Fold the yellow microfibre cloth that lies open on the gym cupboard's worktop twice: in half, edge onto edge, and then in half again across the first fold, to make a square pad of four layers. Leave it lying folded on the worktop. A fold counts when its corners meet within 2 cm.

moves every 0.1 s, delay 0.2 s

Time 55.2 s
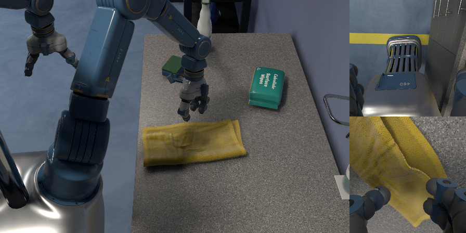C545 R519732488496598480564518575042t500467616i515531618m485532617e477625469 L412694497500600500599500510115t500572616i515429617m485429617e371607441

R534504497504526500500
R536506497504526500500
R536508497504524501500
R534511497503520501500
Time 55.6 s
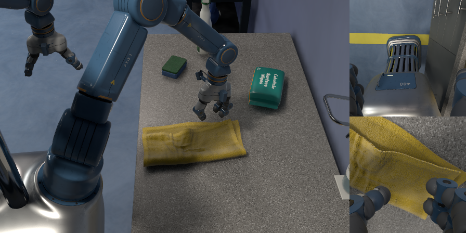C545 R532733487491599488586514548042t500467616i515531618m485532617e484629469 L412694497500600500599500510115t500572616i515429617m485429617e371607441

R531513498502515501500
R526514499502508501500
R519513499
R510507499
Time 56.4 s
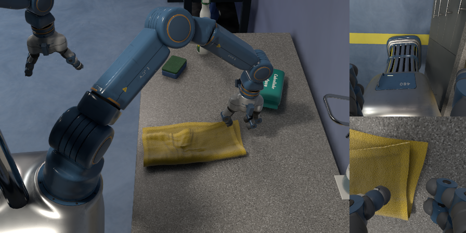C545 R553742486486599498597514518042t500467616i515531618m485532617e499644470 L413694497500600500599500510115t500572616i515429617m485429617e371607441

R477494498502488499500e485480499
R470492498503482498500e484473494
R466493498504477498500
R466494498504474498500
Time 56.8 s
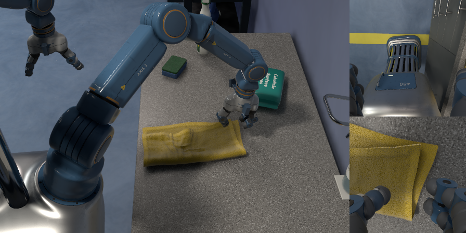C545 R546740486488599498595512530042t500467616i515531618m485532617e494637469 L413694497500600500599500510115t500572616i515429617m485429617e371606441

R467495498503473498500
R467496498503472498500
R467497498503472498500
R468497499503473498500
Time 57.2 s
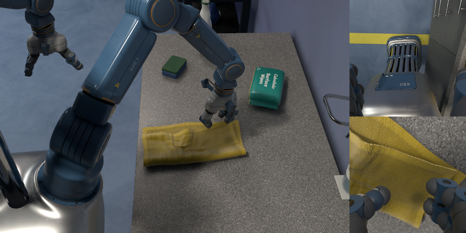C545 R531738485492600500575507566042t500467616i515531618m485532617e487625463 L413694497500600500599500510115t500572616i515429617m485429617e371606441

R469498499503473498500
R468499499502472498500
R467499499502472497500
R465500499502473497500
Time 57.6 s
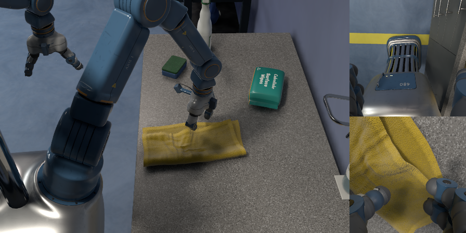C545 R517737484495600502541501591042t500467616i515531618m485532617e483618457 L412694497500600500599500510115t500572616i515429617m485429617e371606441

R464502499501475497500
R465504499501479498500
R466506498501484498500
R471507498501491499500
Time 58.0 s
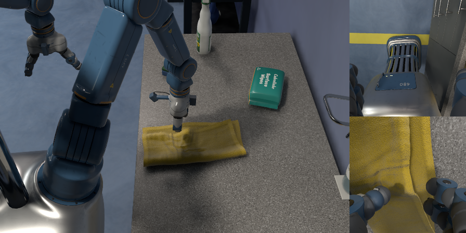C545 R501737483499600503501497600042t500467616i515531618m485532617e478614454 L412694496500600500599500510115t500572616i515429617m485429617e371606441

R478507498
R488504499
hold
R500500499
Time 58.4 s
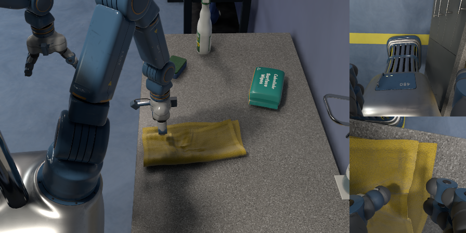C545 R489741483500600504489496599042t500467616i515531618m485532617e475614457 L412694497500600500599500510115t500572616i515429617m485429617e371606441

hold
R500501500
R500510501
R499519501
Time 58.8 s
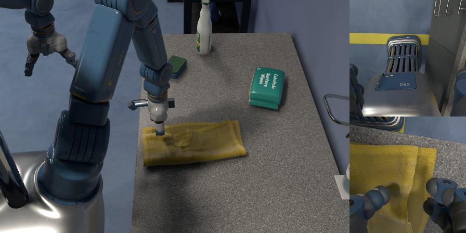C545 R489741483500600504489496599042t500467616i515531618m485532617e475614457 L412694497500600500599500510115t500572616i515429617m485429617e371606441

R499521501
R500518500
R500513500
R500509500500500500500
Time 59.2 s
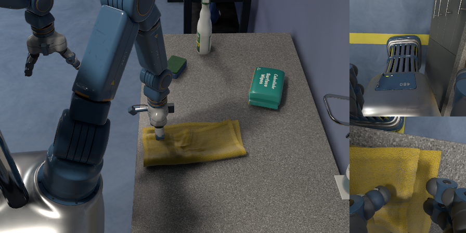C545 R489748483500600504489496599042t500467616i515531618m485532617e479620463 L413694497500600500599500510115t500572616i515429617m485429617e371606441

hold
R500501500
hold
hold
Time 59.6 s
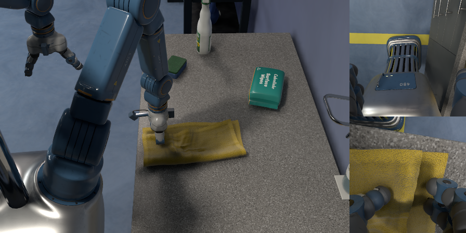C545 R489752483500600503490497599042t500467616i515531618m485532617e480623465 L412694497500600500599500510115t500572616i515429617m485429617e371606441

R500500497t500505500i500494499m500495500
R501500496t500511500i500488500m500489500
R501500495t500511500i500487500m500488500
R500500495t500512500i500488500m500488500
R500500495t500506500i500497499m500494500
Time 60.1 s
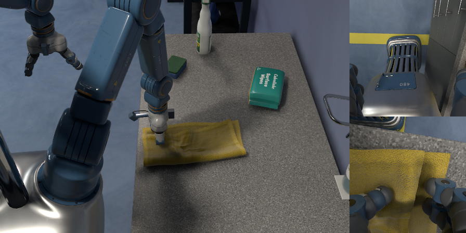C545 R489752482500600503489497599031t500473616i515526618m485527618e481622464 L412694497500600500599500510115t500572616i515429617m485429617e371606441

R500500495t500505498i500495498m500496498
R501501495t500509495i500491496m500493496
R501501495t500510495i500490496m500491496
R500500496
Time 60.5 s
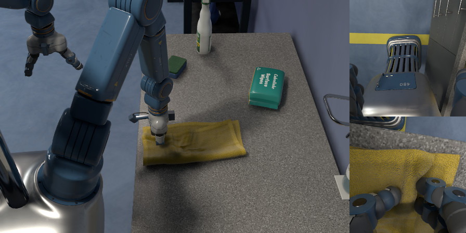C545 R489752480500600504489496599015t500481615i515518617m485518617e482622464 L412694497500600500599500510115t500572616i515429617m485429617e371606441

R500500496t500504498
Rt500502499
R500500497t500502499i500497499m500498499
hold
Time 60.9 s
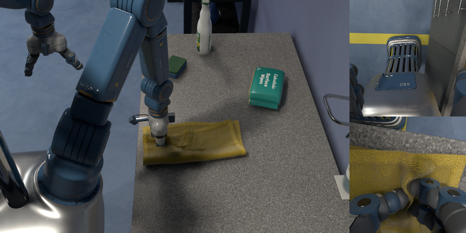C545 R489752478500600504490496599000t500489611i515511614m485512614e482622463 L412694497500600500599500510115t500572616i515429617m485429617e371606441

hold
Rm500498499
hold
Ri500497498
hold
R500497500
R500491500
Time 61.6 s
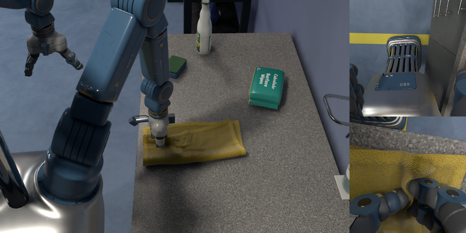C545 R489752478500600504490496599000t500489612i515510614m485511614e482622463 L412694497500600500599500510115t500572616i515429617m485429617e371606441

R500486501498500500500
R500482502495500500500
R499480505492500499500t500503499
R499480508490500499500e466493508
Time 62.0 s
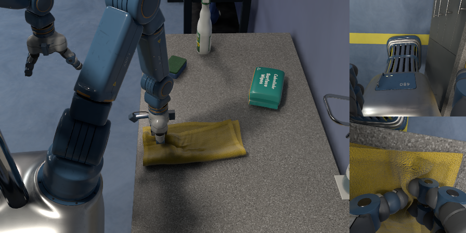C545 R489748478499600501490499599000t500489612i515510614m485511614e480619461 L413694496500600500599500510115t500572616i515429617m485429617e371606441

R498483510488500499500e467499512
R497490515488500498500m500498499
R498499516489500498500
R499509513490500499500
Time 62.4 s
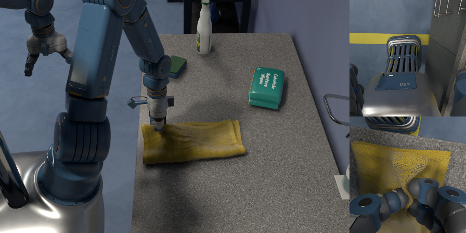C545 R489740482501599485490515598000t500489612i515510614m485511614e467616463 L412694497500600500599500510115t500572616i515429617m485429617e371606441

R499516509491500499500
R499519506494500499500
R499517504497500500500
R500514501
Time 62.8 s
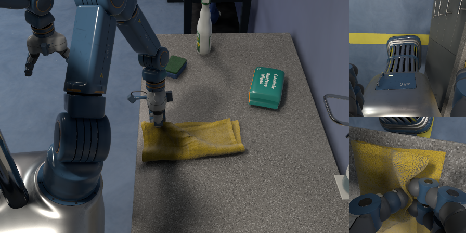C545 R488745487503596471490529595000t500489612i515510614m485511614e460624474 L412694497500600500599500510115t500572616i515429617m485429617e371606441

R500510500
Rm500498499
hold
hold
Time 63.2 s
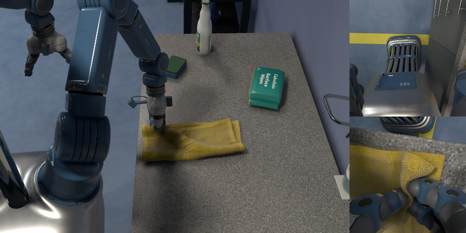C545 R488750488503595469490531595000t500489612i515510614m485511614e460630479 L413694497500600500599500510115t500572616i515429617m485429617e371606441

R500500501
R500500502t500499500i500501500m500502501
Rt500488503i500511503m500511503
R499499502t500480503i500519503m500519503
R500495506t500480503i500519503m500519503
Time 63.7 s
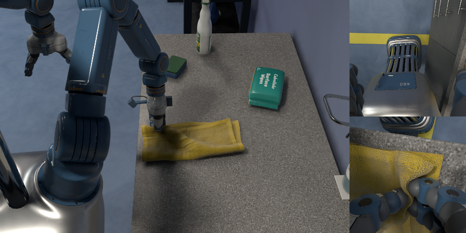C545 R488750489503595469490531595000t500488612i516511614m485511614e460630479 L412694497500600500599500510115t500572616i515429617m485429617e371606441

R501489509i500515501
R507480509500502500500
R516474507501506499500
R525475502503514497500
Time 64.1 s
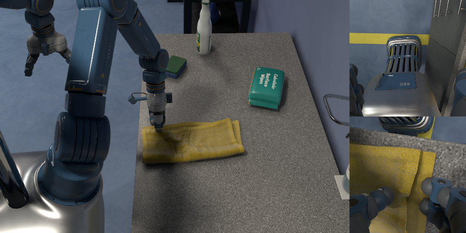C545 R488748491503595469490531595035t500470616i516527617m485528617e459630479 L412694497500600500599500510115t500572616i515429617m485429617e371606441

R532478498504521496500
R533483496505525496500
R533488495505526496500
R531492495504526497500
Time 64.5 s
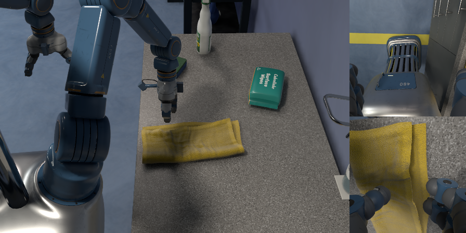C545 R500736493500597474516526595042t500467616i516532617m485532618e465624472 L412694497500600500599500510115t500572616i515429617m485429617e371606441

R530494495504526497500e513502498
R530496495504526497500e512504499
R529497494504526498500e515506499
R529499494504527499500
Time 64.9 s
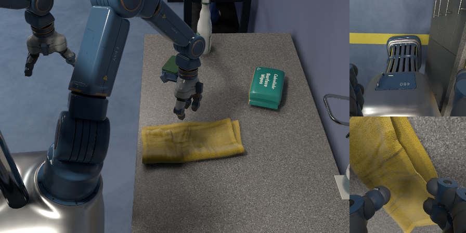C545 R514733491496598481554518582042t500467616i516532617m485532618e472625471 L412694497500600500599500510115t500572616i515429617m485429617e371606441

R530500495503527499500
R531502494503526500500
R532504495503526500500
R532506495502526500500
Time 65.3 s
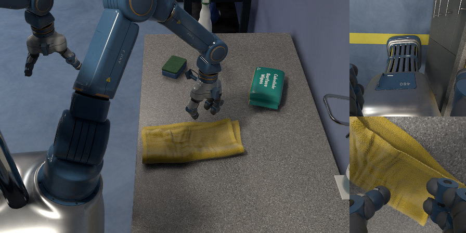C545 R526732489492599488580514558042t500467616i516532617m485532618e477627471 L412694496500600500599500510115t500572616i515429617m485429617e371607441

R532508494502524501500
R531510494502520501500
R529513495501515501500
R524514497501508501500
